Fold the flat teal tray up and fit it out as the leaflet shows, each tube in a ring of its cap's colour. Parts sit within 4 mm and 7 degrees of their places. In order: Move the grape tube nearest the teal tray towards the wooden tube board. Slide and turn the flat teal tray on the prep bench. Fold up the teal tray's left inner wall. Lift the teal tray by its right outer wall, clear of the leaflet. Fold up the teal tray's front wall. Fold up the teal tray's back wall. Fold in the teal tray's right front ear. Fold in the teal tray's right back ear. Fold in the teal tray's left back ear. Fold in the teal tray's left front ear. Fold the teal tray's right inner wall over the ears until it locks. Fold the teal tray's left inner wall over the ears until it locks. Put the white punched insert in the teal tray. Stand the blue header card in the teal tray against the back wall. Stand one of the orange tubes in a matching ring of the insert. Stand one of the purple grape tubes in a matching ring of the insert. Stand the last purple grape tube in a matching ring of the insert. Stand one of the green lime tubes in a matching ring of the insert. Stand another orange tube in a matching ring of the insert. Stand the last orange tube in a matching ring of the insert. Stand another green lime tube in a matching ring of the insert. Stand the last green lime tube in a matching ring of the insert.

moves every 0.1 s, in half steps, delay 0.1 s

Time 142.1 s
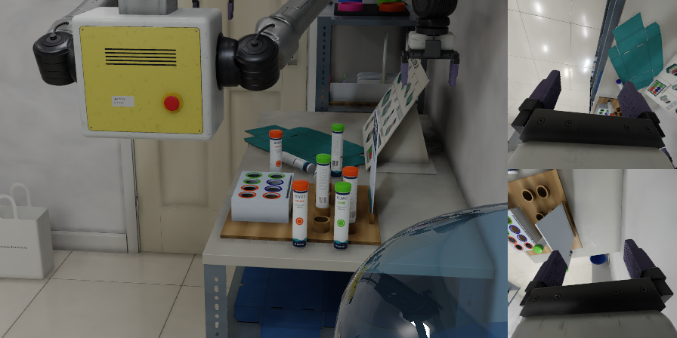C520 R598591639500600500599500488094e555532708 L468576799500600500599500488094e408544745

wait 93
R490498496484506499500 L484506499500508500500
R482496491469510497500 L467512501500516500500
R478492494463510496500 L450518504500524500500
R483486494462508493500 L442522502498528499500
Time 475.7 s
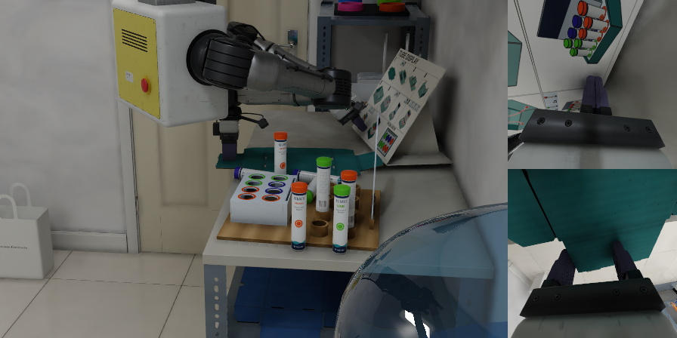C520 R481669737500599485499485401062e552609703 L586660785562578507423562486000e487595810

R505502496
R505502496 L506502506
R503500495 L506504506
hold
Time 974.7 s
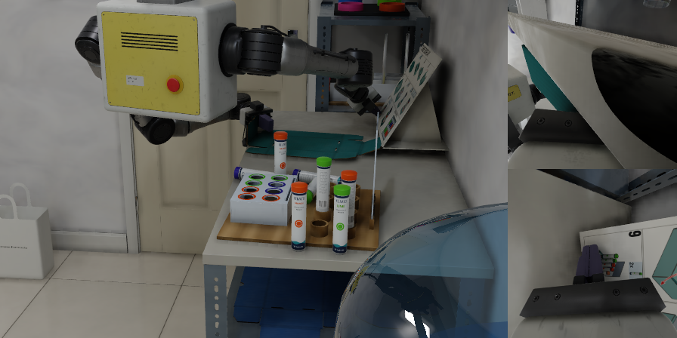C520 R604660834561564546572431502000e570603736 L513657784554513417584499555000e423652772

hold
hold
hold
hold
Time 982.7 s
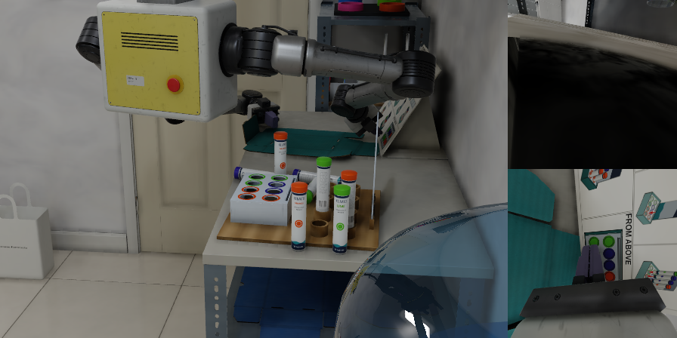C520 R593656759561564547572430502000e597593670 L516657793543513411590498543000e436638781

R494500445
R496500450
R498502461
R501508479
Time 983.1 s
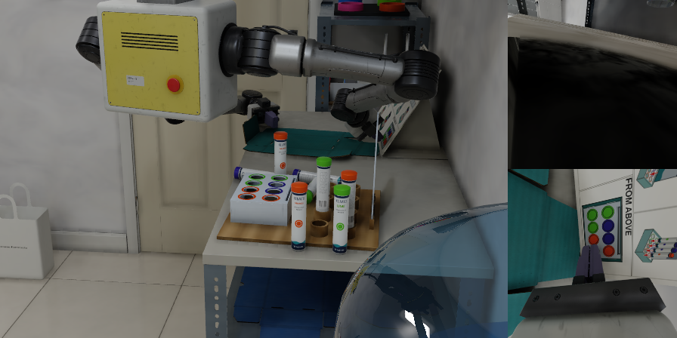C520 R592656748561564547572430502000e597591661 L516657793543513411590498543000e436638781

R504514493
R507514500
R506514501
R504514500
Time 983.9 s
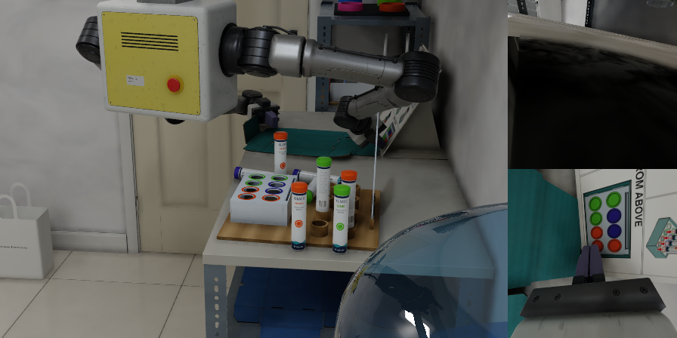C520 R594661747561564547572430502000e596592661 L516657793543513411590498543000e436638781

hold
hold
hold
hold
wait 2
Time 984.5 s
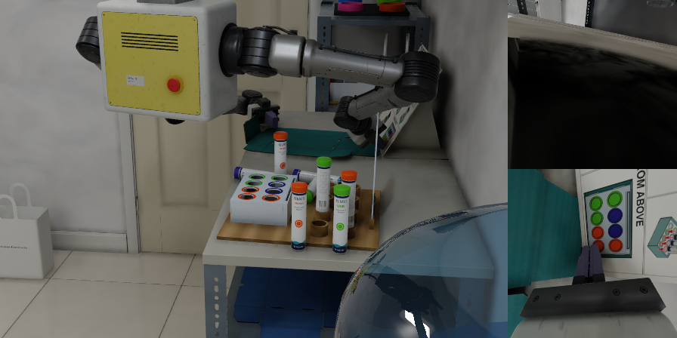C520 R594661747561564547572430502000e596592661 L516657793543513411590498543000e436638781

hold
hold
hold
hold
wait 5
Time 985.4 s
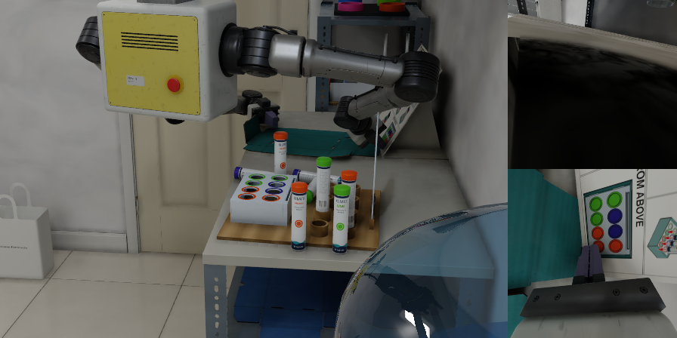C520 R594661747561564547572430502000e596592661 L516657793543513411590498543000e436638781

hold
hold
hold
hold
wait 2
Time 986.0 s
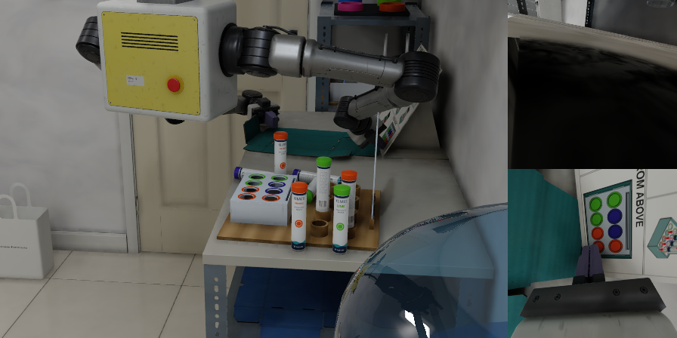C520 R594661747561564547572430502000e596592661 L516657793543513411590498543000e436638781

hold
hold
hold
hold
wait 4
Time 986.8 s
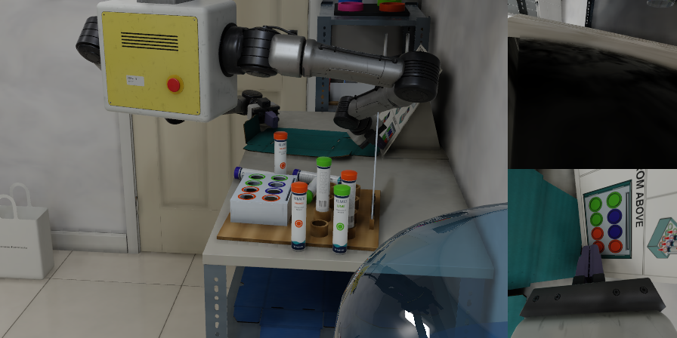C520 R594661747561564547572430502000e596592661 L516657793543513411590498543000e436638781

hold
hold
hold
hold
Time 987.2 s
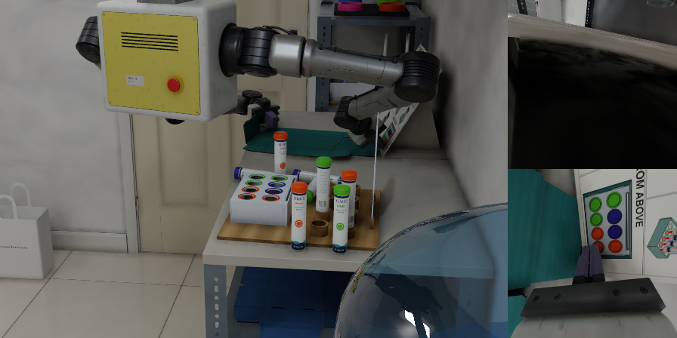C520 R594661747561564547572430502000e596592661 L516657793543513411590498543000e436638781

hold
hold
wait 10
R503496502 L496500502
R506490506 L492500505
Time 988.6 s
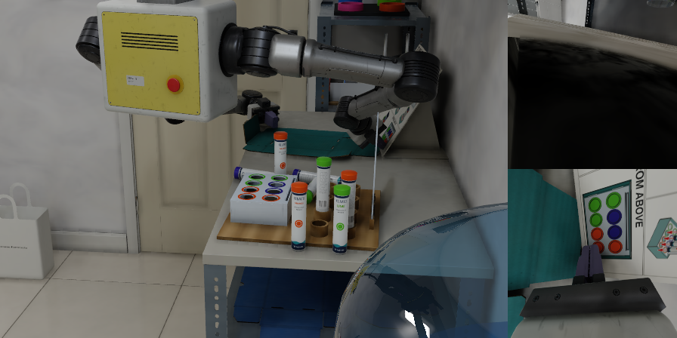C520 R594661747561564547572431502000e596592661 L516657793543513411590498543000e436639781

R509486508 L490500505
R509488505 L490498505
R508492503 L490500505
R508496503 L492500505
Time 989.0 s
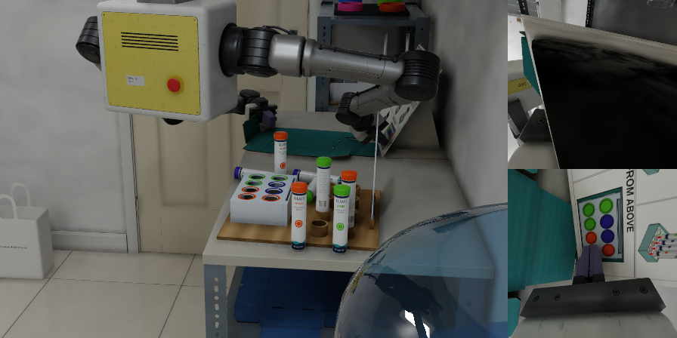C520 R595658748561564547572431502000e596591660 L514657794543513411590498543000e434639781

R510500504 L492500505
R512500503 L492500505
R513502501 L496500500
R514502500 L498500492
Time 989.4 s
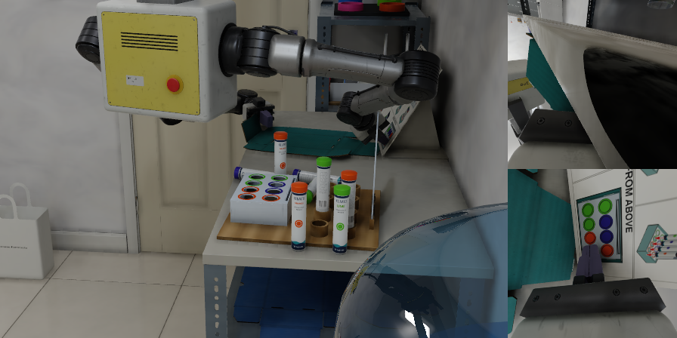C520 R596658749560565547572431502000e596591660 L512657795543513411590498543000e433640782

R516502501 L500500488
L500500488
L500498488
L503500488
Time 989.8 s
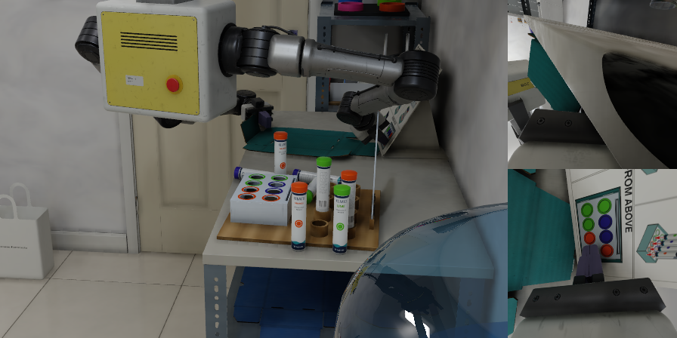C520 R596658749560565547572431502000e596591660 L511657793543513411590498543000e431642780

L506500487
L509500489
L509498489
L509498489
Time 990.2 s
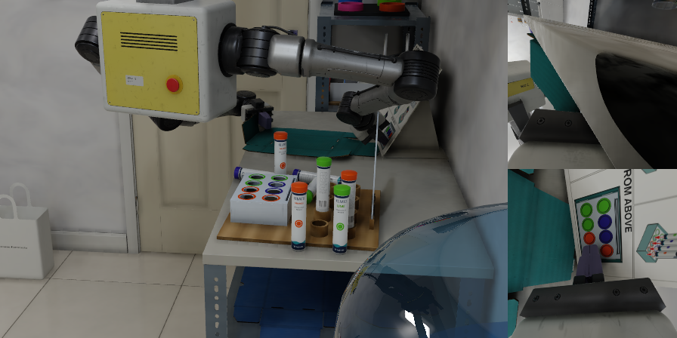C520 R596658749560565547572431502000e596591660 L511657790543513411590499543000e430644779

R518502504 L509500489
L509500489
L509498489
R520502505 L509498489
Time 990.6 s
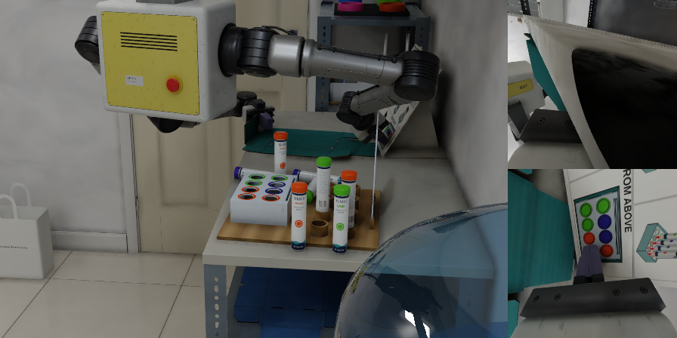C520 R595658749560565546573431502000e596591660 L512657788543513411590499543000e430645778

L507500488
L506500490
L505498491
L504498493
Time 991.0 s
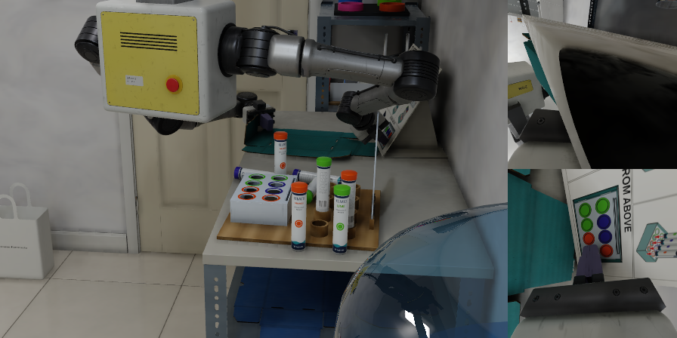C520 R595658749560565546573431502000e597591660 L512657786543513411590499543000e429646776

hold
hold
L506498499
hold
hold
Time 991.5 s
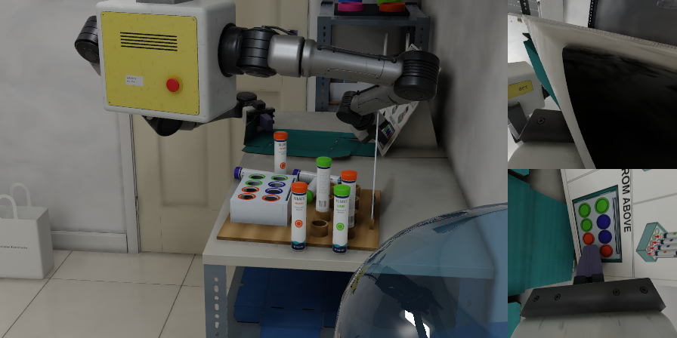C520 R595658749560565547573431502000e597591660 L512657785543513411590499543000e429647776

hold
hold
hold
hold
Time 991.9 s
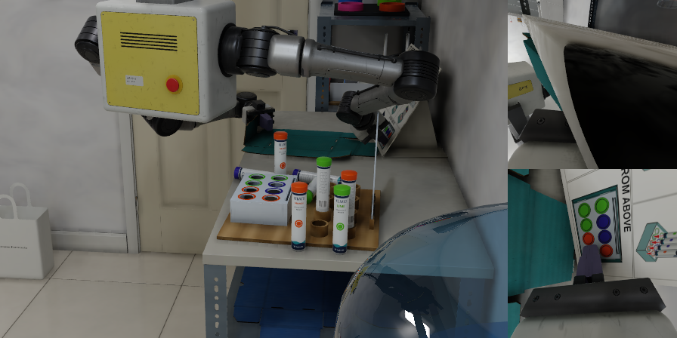C520 R595658749560565547573431502000e597591660 L512657785543513411590499543000e429647776

hold
hold
hold
hold
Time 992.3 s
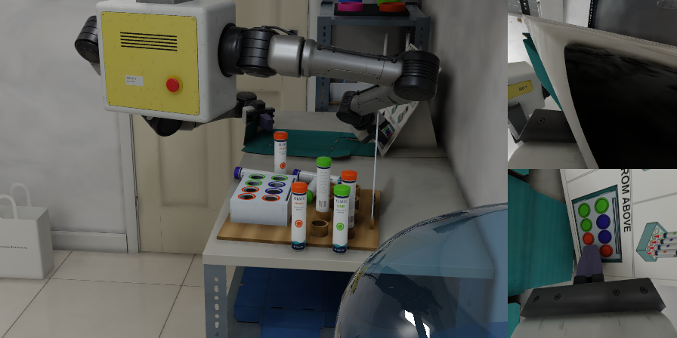C520 R595658749560565547573431502000e597591660 L512657785543513411590499543000e429647776

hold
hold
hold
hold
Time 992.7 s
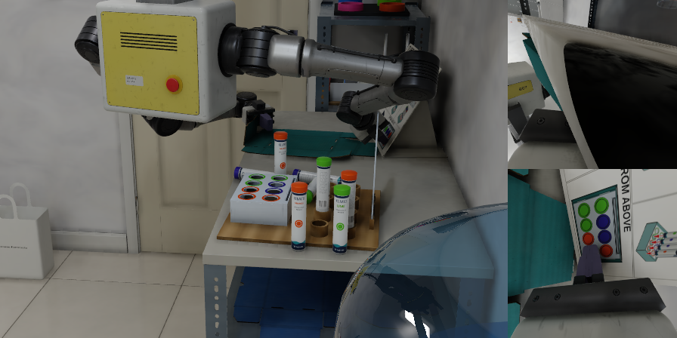C520 R595658749560565547573431502000e597591660 L512657785543513411590499543000e429647776

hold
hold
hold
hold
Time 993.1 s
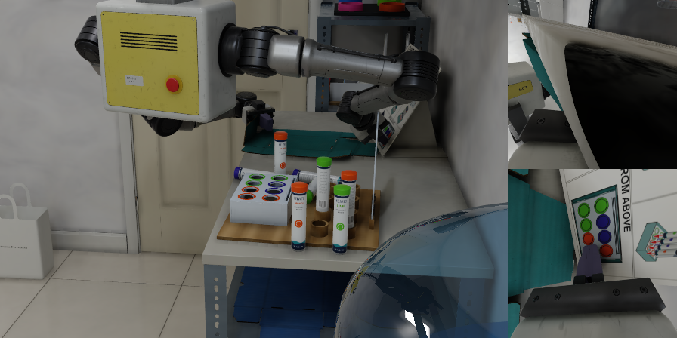C520 R595658749560565547573431502000e597591660 L512657785543513411590499543000e429647776

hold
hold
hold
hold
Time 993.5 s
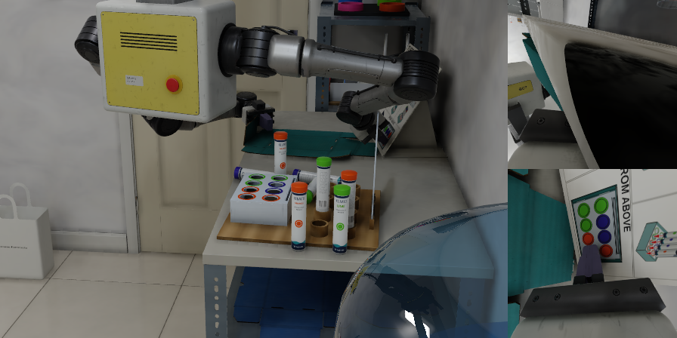C520 R595658749560565547573431502000e597591660 L512657785543513411590499543000e429647776

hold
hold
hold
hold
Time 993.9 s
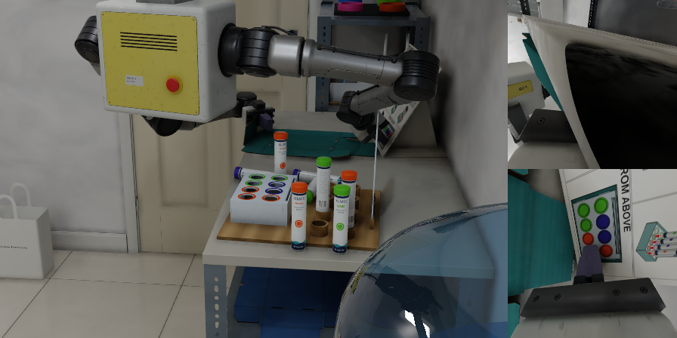C520 R595658749560565547573431502000e597591660 L512657786543513411590499543000e429647776

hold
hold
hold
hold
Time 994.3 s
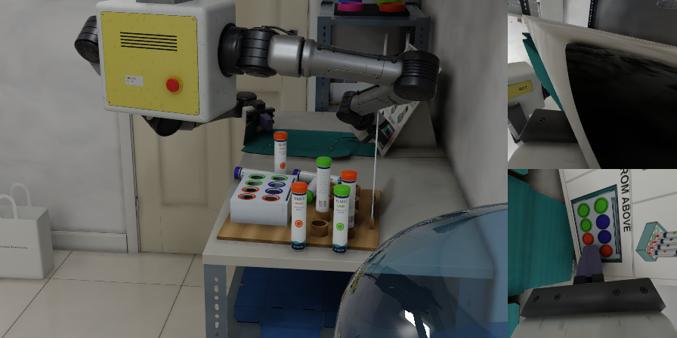C520 R595658749560565547573431502000e597591660 L512657785543513411590499543000e429647776

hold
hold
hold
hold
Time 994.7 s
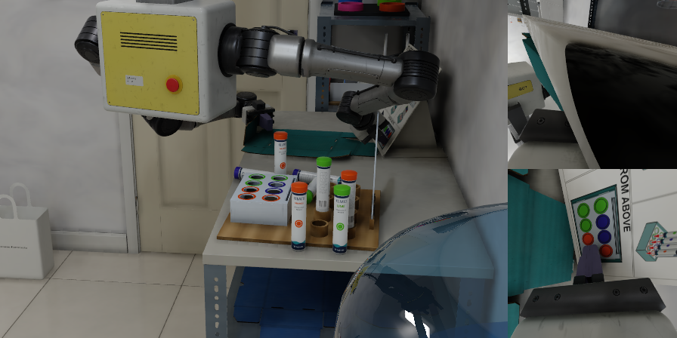C520 R595658749560565547573431502000e597591660 L512657785543513411590499543000e429647776

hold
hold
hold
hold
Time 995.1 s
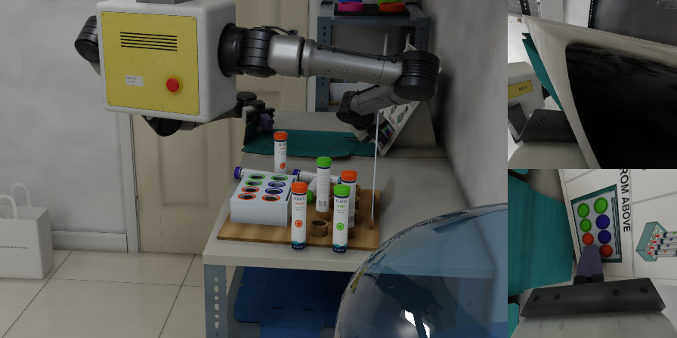C520 R595658749560565547573431502000e597591660 L512657785543513411590499543000e429647776

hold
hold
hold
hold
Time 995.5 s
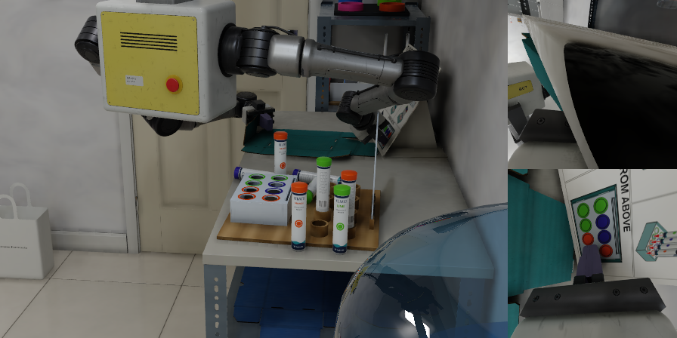C520 R595658749560565547573431502000e597591660 L512657785543513411590499543000e429647776

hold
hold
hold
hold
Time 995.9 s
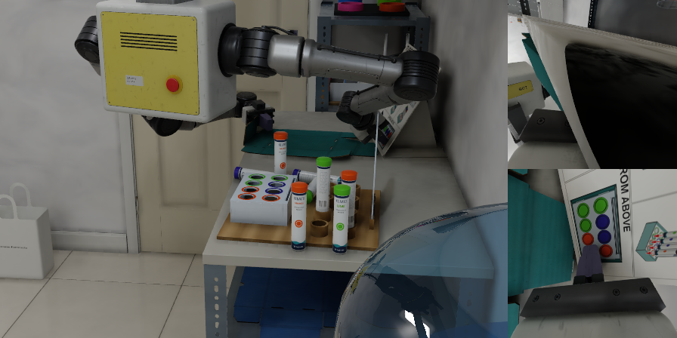C520 R595658749560565547573431502000e597591660 L512657785543513411590499543000e429647776

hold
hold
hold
R510498495
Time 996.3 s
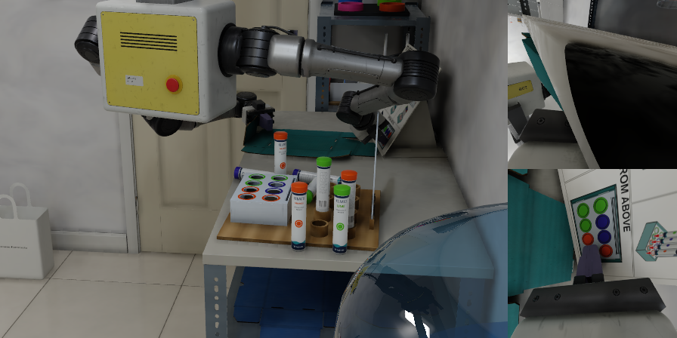C520 R595658749560565547573431502000e597591660 L512657785543513411590499543000e429647776

R501494491
R491488488502498497500
R486484489505496496500
R488484497511488490500
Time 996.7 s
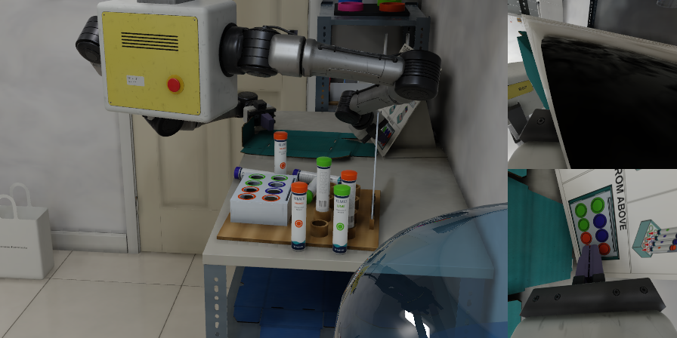C520 R594656747561563548571430502000e596590658 L513657785543513411590498543000e429647776

R496486507516480486500
R501488510517476484500
R505486510518474483500
R505484510518474483500
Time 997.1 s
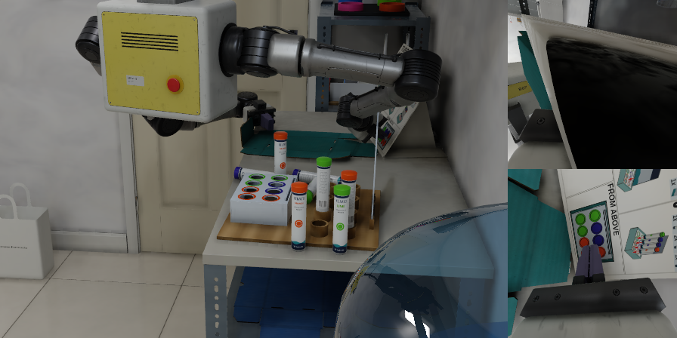C520 R594653749558549565562422504000e596590654 L513657785543513411590498543000e429647776

R504484509519476484500
R503484511519476484500
R503486511518474483500
R504484509518474483500
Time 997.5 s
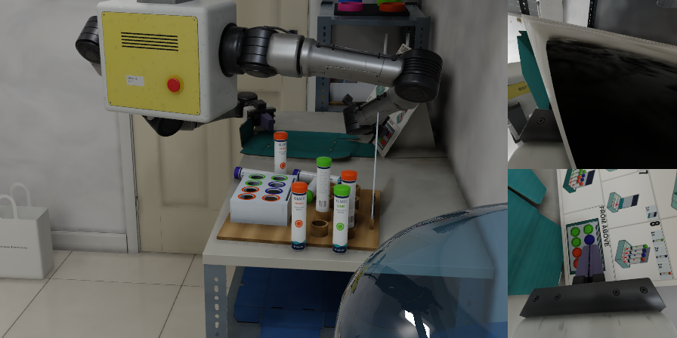C520 R594649751549532581551414503000e595589650 L513657785543513411590498543000e429647776

R504484509518476486500
R504484509518476486500
R504484509519476484500
R502486508518476483500
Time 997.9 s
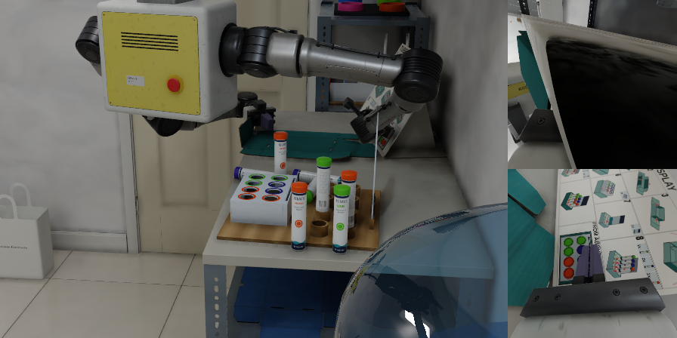C520 R595646753536515592540408499000e594589648 L513657785543513411590498543000e429647776

R502490508517478484500
R505494510511484490500
R510496511
R513498510
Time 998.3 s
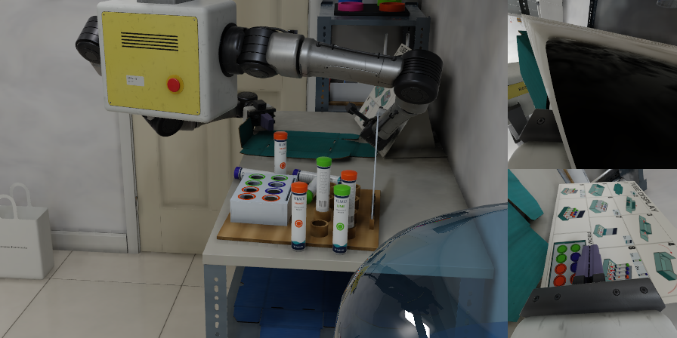C520 R596644755526505597533406496000e594589649 L513657785543513411590498543000e429647776

R511500509
R506500506
hold
hold
